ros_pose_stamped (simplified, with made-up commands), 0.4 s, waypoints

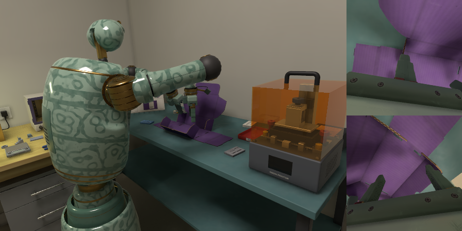R 526 -80 98, 0 -1 -100, -56 -83 0, 92. L 572 84 86, 41 5 -91, 9 -100 -2, 0. Base. Camera -166 -934 435, 53 80 -28, 82 -57 -7
right_pose: {position: {x: 0.5257, y: -0.0803, z: 0.0977}, orientation: {x: 0.957, y: -0.290, z: 0.000, w: 0.003}}
right_gripper: {position: 0.0924}
left_pose: {position: {x: 0.5715, y: 0.0837, z: 0.0857}, orientation: {x: -0.976, y: -0.042, z: -0.212, w: 0.018}}
left_gripper: {position: 0.0000}
base: {forward: 0.0000, left: 0.0000, turn_left: 0.000}

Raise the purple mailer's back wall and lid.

right_pose: {position: {x: 0.4994, y: -0.1226, z: 0.1113}, orientation: {x: 0.795, y: -0.606, z: -0.002, w: 0.004}}
left_pose: {position: {x: 0.5750, y: 0.0845, z: 0.0732}, orientation: {x: -0.977, y: -0.041, z: -0.209, w: 0.017}}
left_gripper: {position: 0.0002}
base: {forward: 0.0001, left: 0.0000, turn_left: 0.000}
